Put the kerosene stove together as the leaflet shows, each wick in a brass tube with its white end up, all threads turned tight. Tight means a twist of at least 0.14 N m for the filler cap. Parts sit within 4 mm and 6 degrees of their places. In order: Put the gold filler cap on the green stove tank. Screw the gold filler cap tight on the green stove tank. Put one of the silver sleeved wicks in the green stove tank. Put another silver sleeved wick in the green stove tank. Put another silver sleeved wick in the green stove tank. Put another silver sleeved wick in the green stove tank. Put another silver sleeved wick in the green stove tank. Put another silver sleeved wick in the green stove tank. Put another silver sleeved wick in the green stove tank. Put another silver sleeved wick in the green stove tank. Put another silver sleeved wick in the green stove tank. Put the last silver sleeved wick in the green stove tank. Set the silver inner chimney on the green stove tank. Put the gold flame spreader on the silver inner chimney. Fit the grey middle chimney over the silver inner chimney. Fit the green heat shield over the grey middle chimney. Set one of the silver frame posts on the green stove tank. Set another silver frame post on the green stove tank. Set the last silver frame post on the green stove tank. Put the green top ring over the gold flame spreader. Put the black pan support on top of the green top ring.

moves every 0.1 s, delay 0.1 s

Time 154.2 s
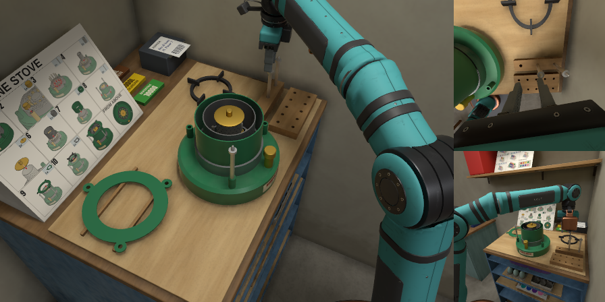C548 R532660470500600499528501596032

R505530511
R502524503
R501514500
R501506499501500500500
hold
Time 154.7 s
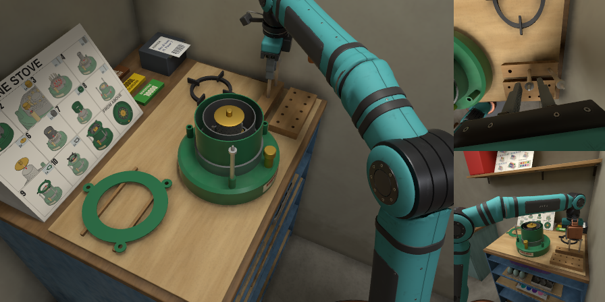C548 R534671475500600499528501596032

hold
hold
R500498499500500500478
hold
hold
hold
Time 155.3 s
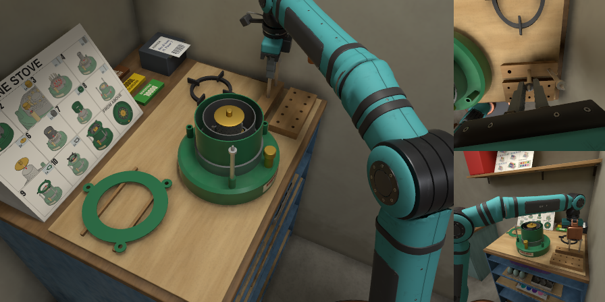C548 R534671475500600500528500596017

R501491499
R501479499
R501465499
R501453498
R495447493
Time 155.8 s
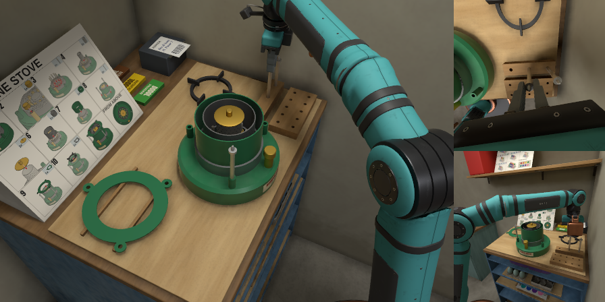C548 R534664475500600500528500596017

R485445485
R470449474
R457457463
R448467455
R443476450
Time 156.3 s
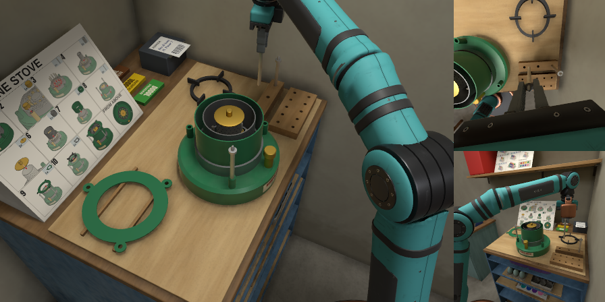C548 R523644466500600500528500596017

R441483449
R440488448
R440493447
R439498447
R441503449
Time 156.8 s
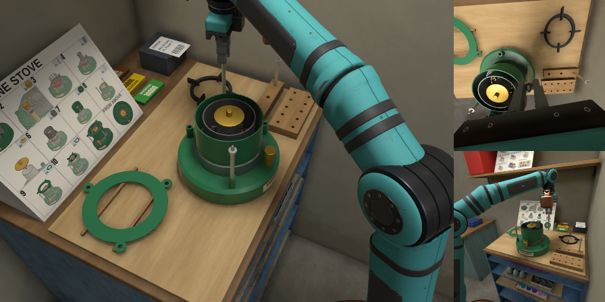C548 R499638446500600500528500596017

R446509454
R458515463
R474520476
R487518487
hold
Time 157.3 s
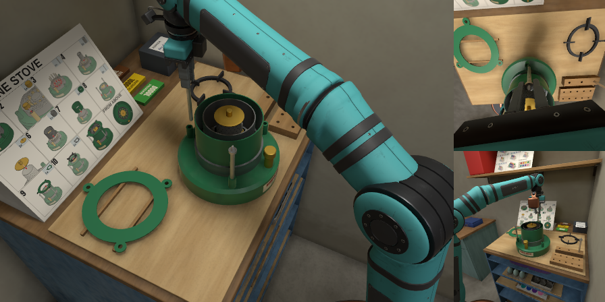C548 R480644430500600500528500596017

R499505497
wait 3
R501498499
hold
hold
R501502499
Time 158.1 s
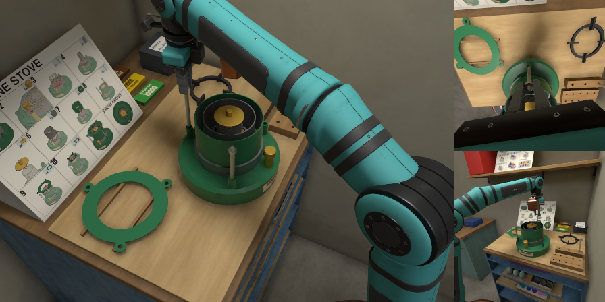C548 R479646429500600500528500596017

R501506499
R501513499
R501518499
R501521499
R501520499
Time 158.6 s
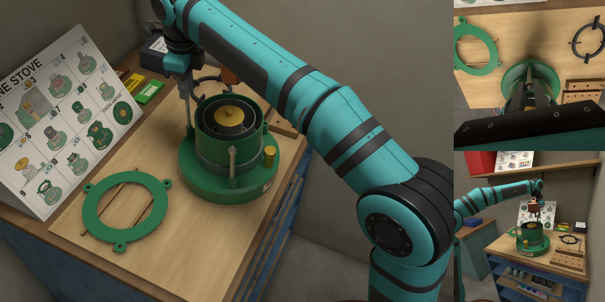C548 R479651429500600500528500596017

R501514498
hold
hold
hold
R501499499500500500515
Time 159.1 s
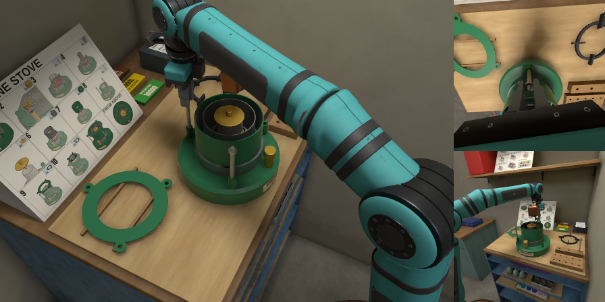C548 R479656429500600500528500596017

hold
hold
hold
R500497499
R500486499
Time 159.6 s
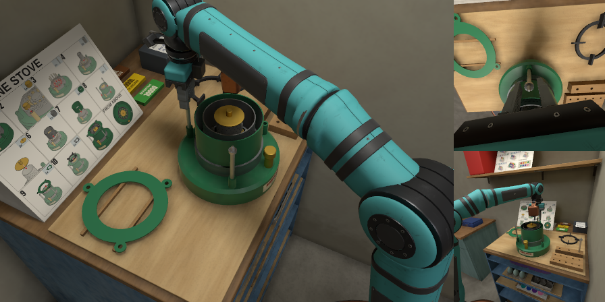C548 R479656429500600500528500596032

R502475500
R509470506501502502500
R519473516501505503500
R534481530502509505500
R546488543503511507500
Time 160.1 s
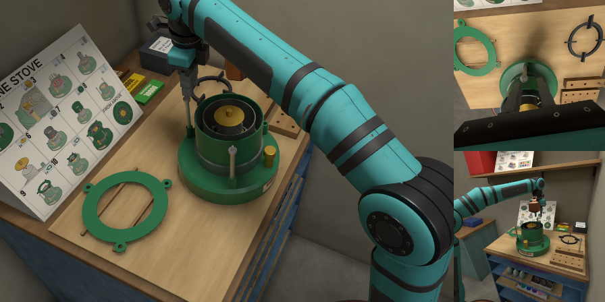C548 R483647433498600501531500595032

R554494551504513508500
R558498554504514509500
R559502555505515509500
R559505556505515508500
R559508556506515508500
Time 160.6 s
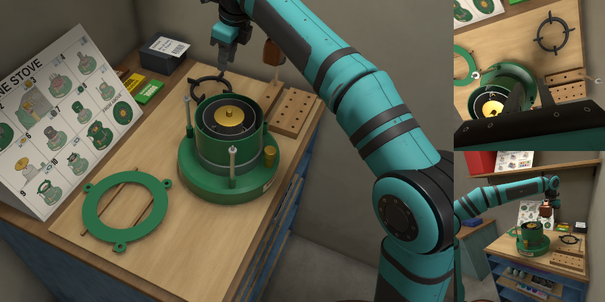C548 R505646454486599507548501587032

R559511556506514507500
R559514555506514507500
R558518554506514507500
R554523551506514506500
R549527545506512505500
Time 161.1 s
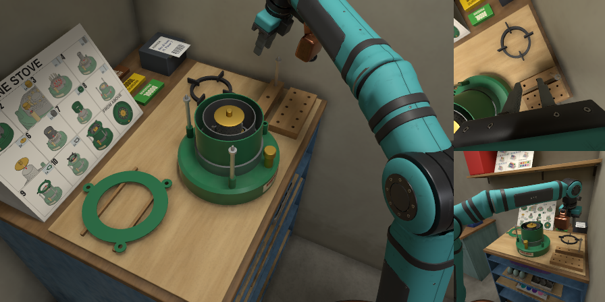C548 R528652478478596518565501576032

R535533532505509503500
R521537519504505502500
R509538508502503501500
R504532502
R502521499
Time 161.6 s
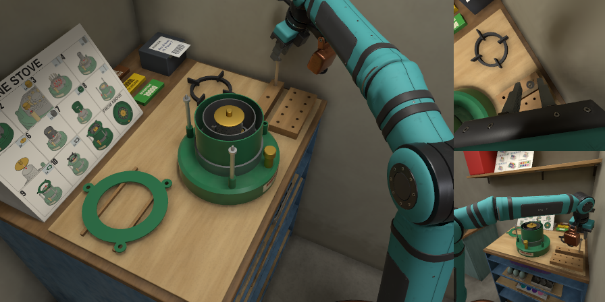C548 R540666489476594525572500569032

R501510499
hold
hold
hold
hold
R501498498500500500478
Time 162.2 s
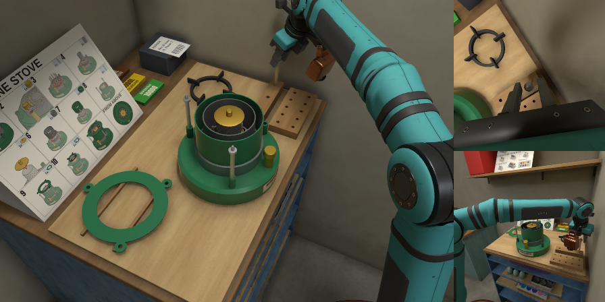C548 R540671489476594525573500569032

hold
hold
hold
R500492499
R500479499
R500465499
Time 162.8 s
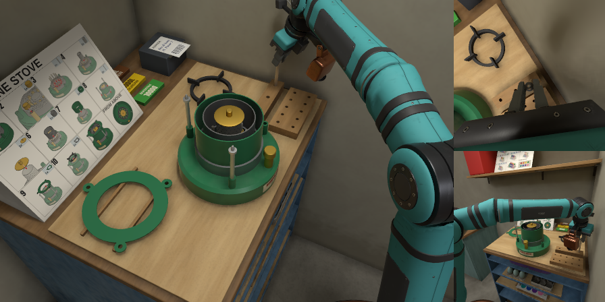C548 R540670489476594525573500569017

R501453499
R499446491
R496442479
R492445461
R488453445
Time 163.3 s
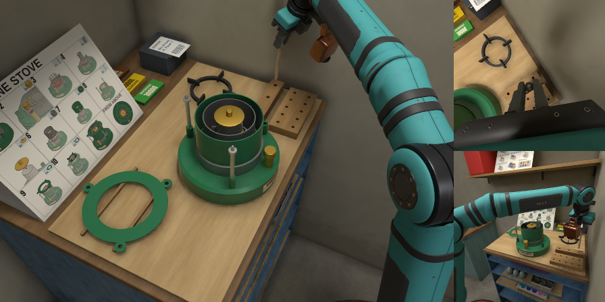C548 R539653487476594525573500569017

R486465433
R484476426
R484484422
R483491421
R484499424
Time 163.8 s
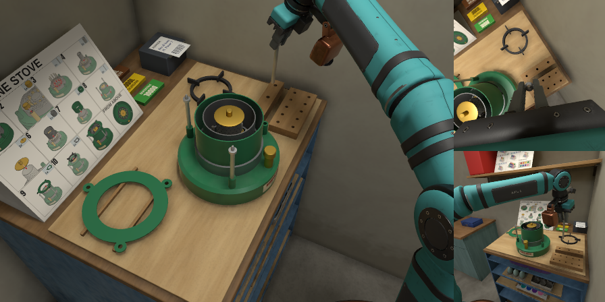C548 R533639461476594526573500569017

R485508430
R489515445
R493519464
R497518481
R499512492
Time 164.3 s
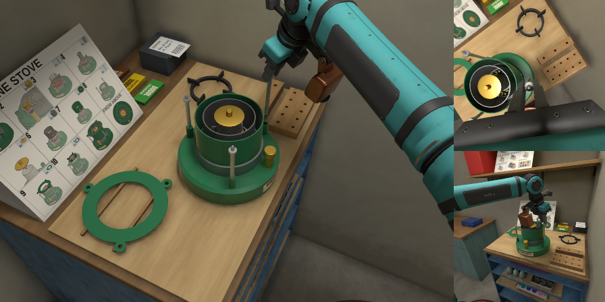C548 R527642435476594526573500569017

hold
R501500498
hold
hold
R501501499
R501504498
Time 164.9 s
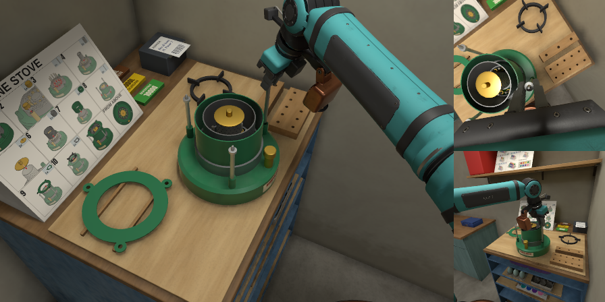C548 R527646433476594525573500569017

R501507498
R501509498
R501514499
R501518499
R501519499
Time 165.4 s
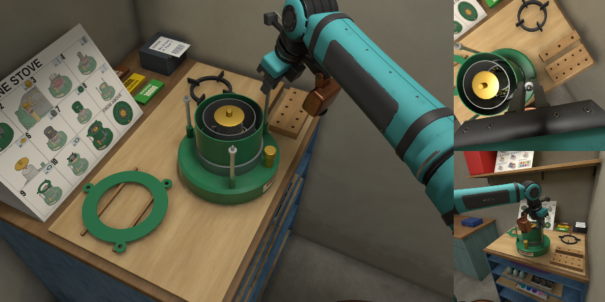C548 R527649433476594525573500569017

R501516498
R501510498
hold
hold
R501499499
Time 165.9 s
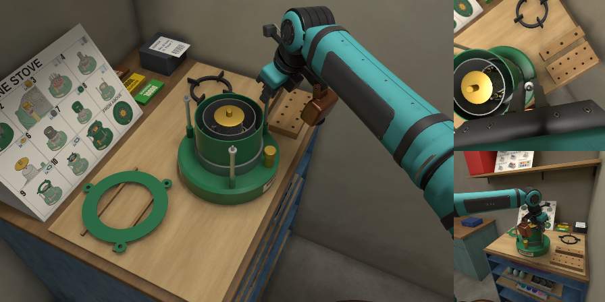C548 R527656433476594525573500569017

hold
hold
R501499499501500500511
hold
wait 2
R500494499
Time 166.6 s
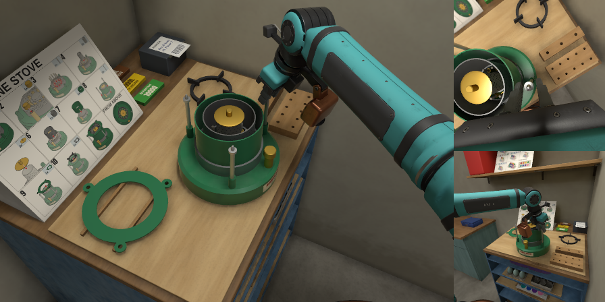C548 R527656433476594526573500569028

R500485499
R501478499
R501475499
R501479499
hold
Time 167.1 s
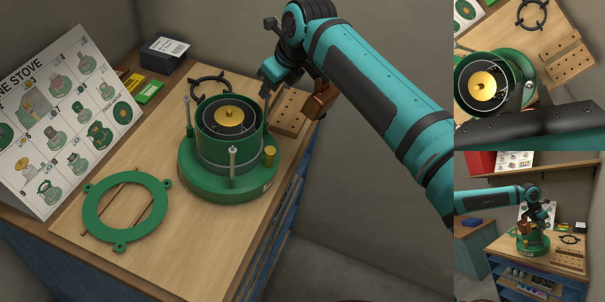C548 R527650433476594526573500569028

hold
hold
hold
R498494497500499500518
R494490496499498500500
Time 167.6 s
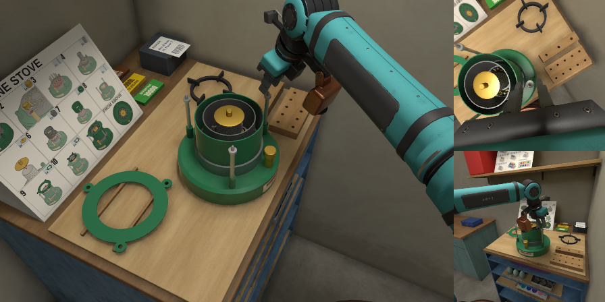C548 R527647433476594526573500569029

R479490491498496498500
R462494485496493497500
R444499479495490495500
R433503475494487494500
R428506473494486493500
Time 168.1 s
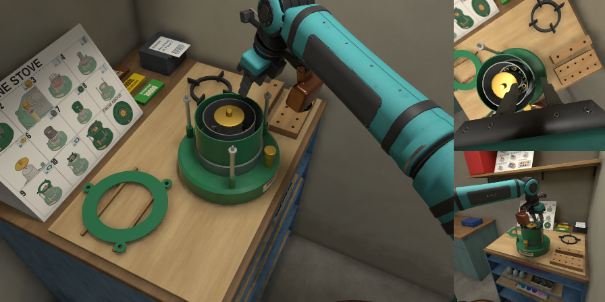C548 R513645428478596519566500575046

R427509472494485493500
R427512472495486493500
R427515472495486493500
R428518472495486493500
R429522473495486492500
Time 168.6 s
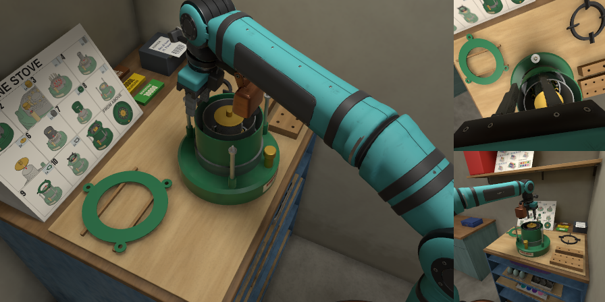C548 R483650417486599509550499587046

R431527474496486492500
R434533475496487493500
R440543477497488494500
R449552480497490495500
R464561486498493496500
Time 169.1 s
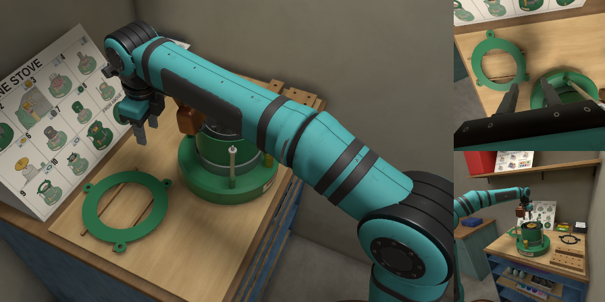C548 R455664407497600502533499594046

R479565491499496498500
R492559496
R498548497
R500530498
R500516498
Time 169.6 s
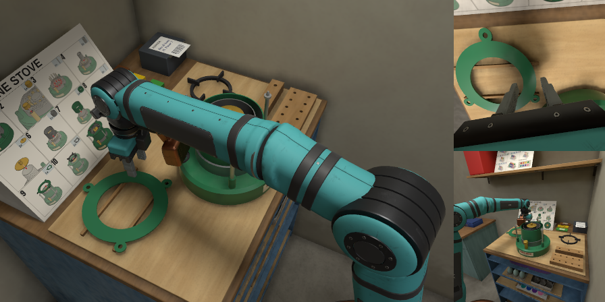C548 R448688405500600500528500596046

R501506499
hold
hold
hold
R500508499
R500517499500499500500
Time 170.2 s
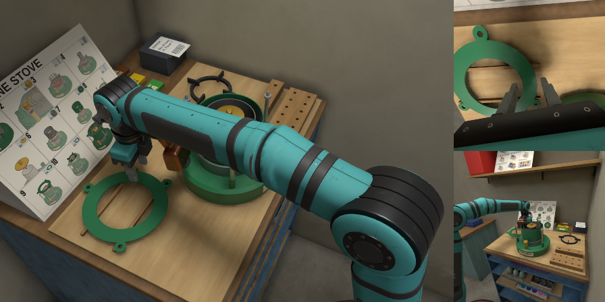C548 R448691404499600500528500596046

R500521499
R500519499
R501511498500500500500
hold
hold
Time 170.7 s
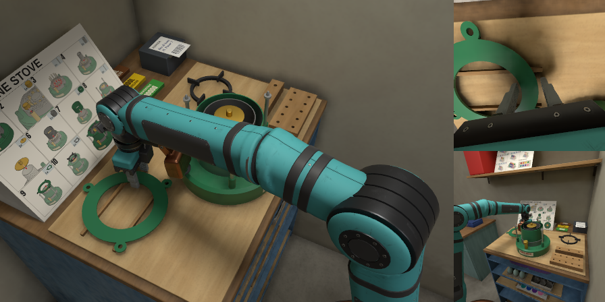C548 R448699404500600500528500596046

hold
R500499499
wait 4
R500498499
hold
hold
R501499499500500500476
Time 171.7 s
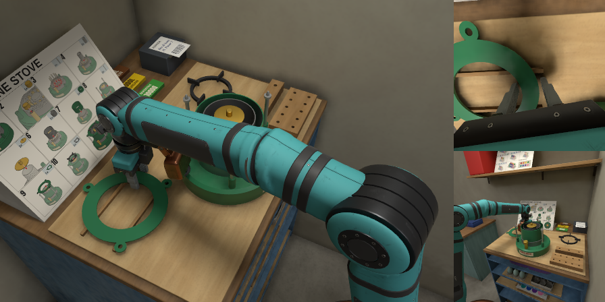C548 R447699404500600500528500596046

hold
hold
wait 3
R501483499
R500466499
R500444499
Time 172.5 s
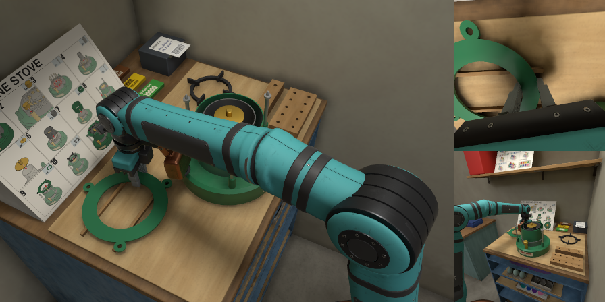C548 R448699404500600500528500596031

R501430499
R504422501
R509420503
R519423508
R530428514
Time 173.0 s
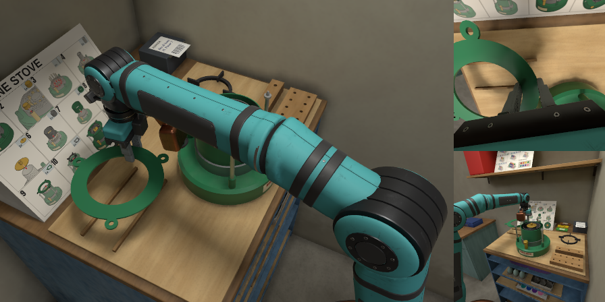C548 R448672405500600500528500596031

R542437521
R552446525
R560458529
R565467532
R568476534
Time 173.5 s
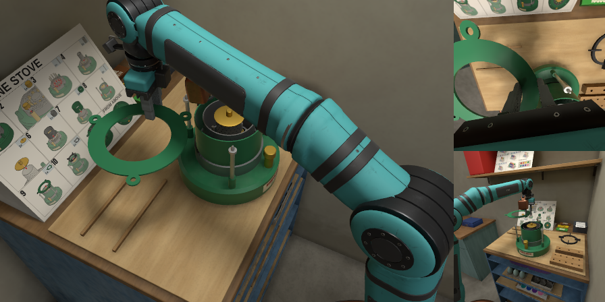C548 R465647414499600500528500596031

R570484535
R571493536
R571501535
R566510532500499499500
R558517528
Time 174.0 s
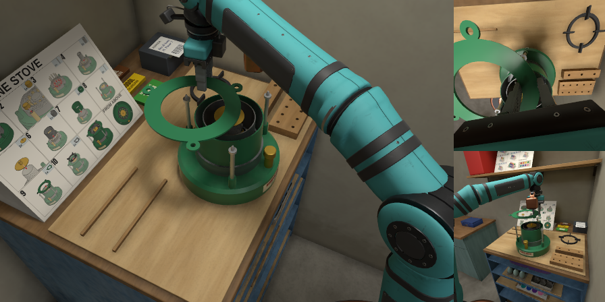C548 R493641429499600500527500596031

R541521519
R524521511
R511516504
R504509501
hold
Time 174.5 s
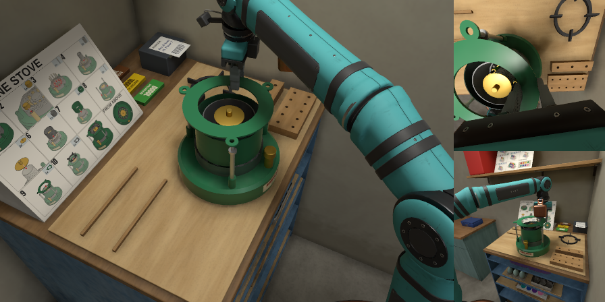C548 R509649437500600500527500596031

hold
hold
hold
R501500499
R501503499
R501505498
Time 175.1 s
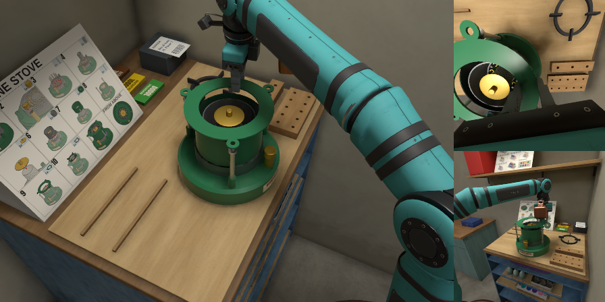C548 R510650437500600500527500596031

R501507498
R501508498
R501508499
R501505499499500500500
hold
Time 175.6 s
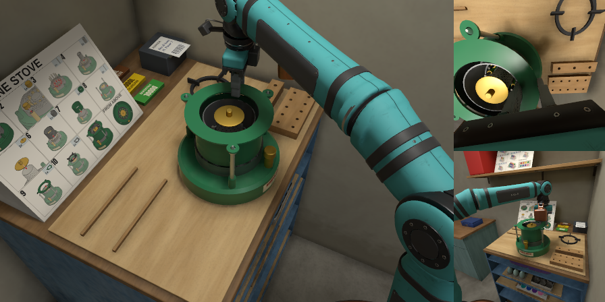C548 R510654437500600500527500596031

hold
hold
R501499498500500500513
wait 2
R500499499
hold
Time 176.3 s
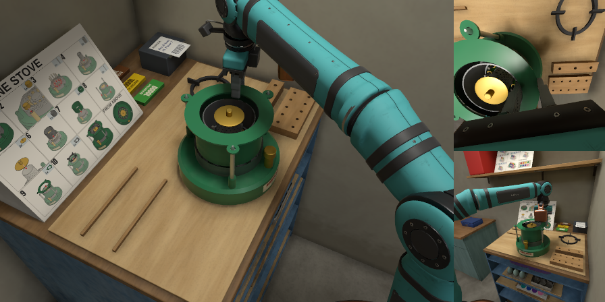C548 R510654437500600500527500596031

hold
R501497499
R501491499
R501485499
R501486499
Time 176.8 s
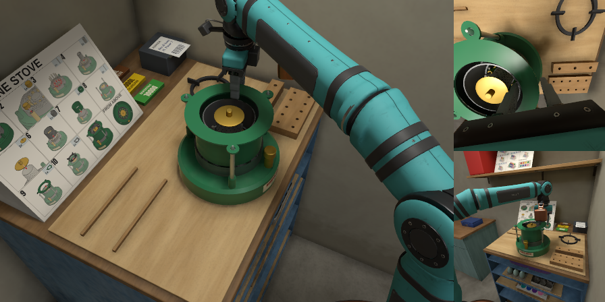C548 R510653437500600499527501596044

hold
hold
hold
R501498498
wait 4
R501498498
hold
hold
R501494502500500500480
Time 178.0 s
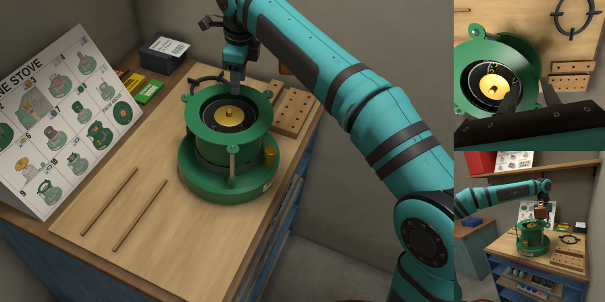C548 R510650437500600499527501596044

R500489509500501500500
R497489528500503500500
R493493547500506500500
R491501566501508500500
R490510575501509500500
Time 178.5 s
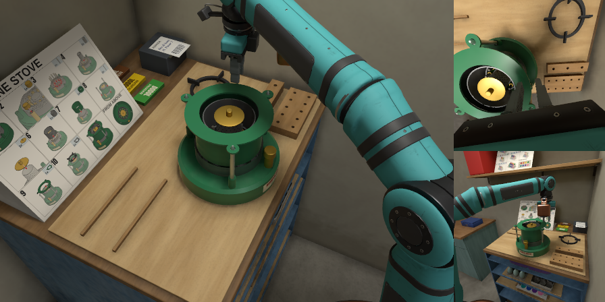C548 R509647445500600499529501596024

R490520577501509500500
R490530575500509501500
R491544566501508501500
R493556555501507501500
R495567536501505500500
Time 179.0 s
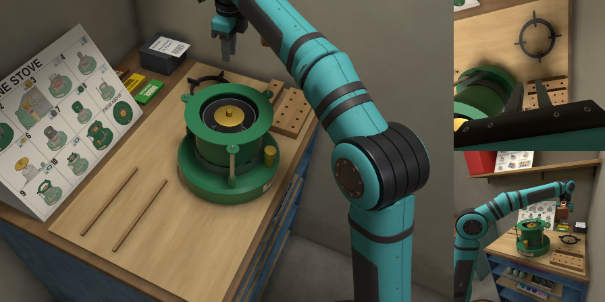C548 R504657476500600499541501591024

R498572521
R500565508
R501552502
R501532499
R501517499
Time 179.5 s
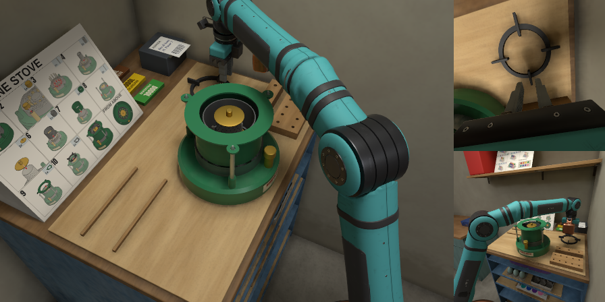C548 R502684486500600500545500589024

hold
R501501499
hold
hold
hold
